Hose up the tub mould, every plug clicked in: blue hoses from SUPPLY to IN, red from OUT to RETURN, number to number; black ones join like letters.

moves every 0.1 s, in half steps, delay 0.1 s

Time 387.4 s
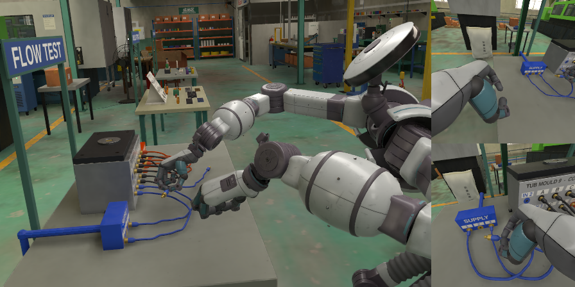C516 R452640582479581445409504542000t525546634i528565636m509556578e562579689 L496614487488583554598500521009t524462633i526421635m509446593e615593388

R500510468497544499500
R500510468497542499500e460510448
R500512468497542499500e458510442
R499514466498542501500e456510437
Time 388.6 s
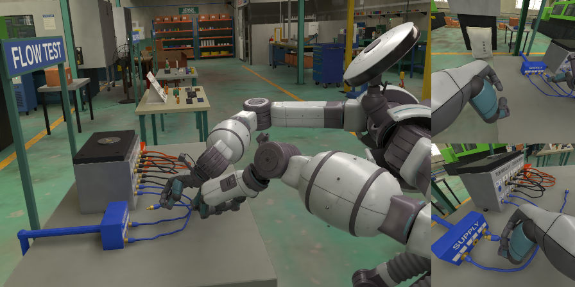C516 R449647564441577475473511596000t525546634i528565636m509556578e540589651 L496614487488583554598500521009t524462633i526421635m509446593e615593388

R490524470498538501500
R483532474499532503500
R470544480500522500500
R462550487500514500500 L500500500
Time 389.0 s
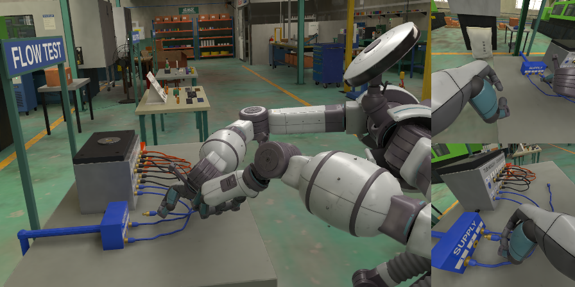C516 R446653559436576488495512599000t525546634i528565636m509556578e536595636 L496614487488583554598500521009t524462633i526421635m509446593e615593388

R460548492
R463542496
R472524499
R485514499
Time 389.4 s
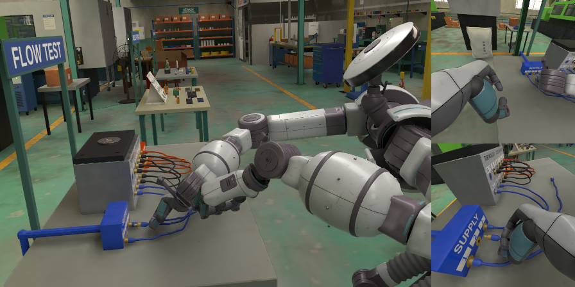C516 R438661558436576489498512599000t524546634i528565636m509556578e535600629 L496614487488583554598500521009t524462633i526421635m509446593e615593388

hold
hold
hold
hold
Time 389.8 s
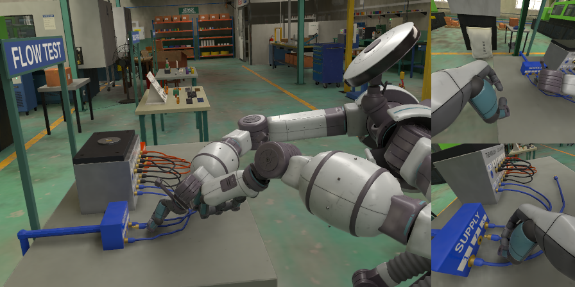C516 R438662558436576489498512599000t524546634i528565636m509556578e535600629 L496614487488583554598500521009t524462633i526421635m509446593e615593388

hold
R493504498501500496500
R486508496501498489500
R481510494501498485500
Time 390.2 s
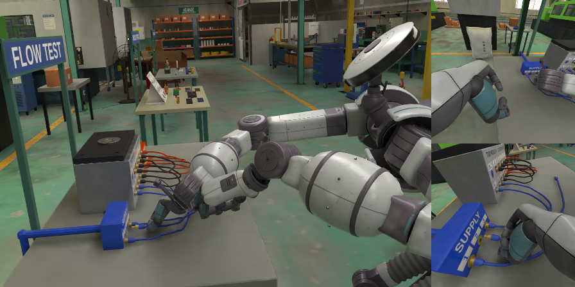C516 R437662558438578489498512599000t524546634i528565636m509556578e535600627 L496614487488583554598500521009t524462633i526421635m509446593e615593388

R479510494501496485500
R481508494501498489500
R485504499
R489500497
